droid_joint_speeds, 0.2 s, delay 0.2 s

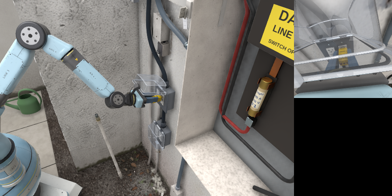R joints -61 42 -39 108 -27 -48 -139, 840 483 988, 68 68 -27, 71 -71 0, 29. Camera 1093 -384 1748, -24 72 -65, 95 32 0

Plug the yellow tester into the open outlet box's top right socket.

[0.02, 0.05, 0.02, -0.11, -0.01, 0.06, 0.04, 0.99]
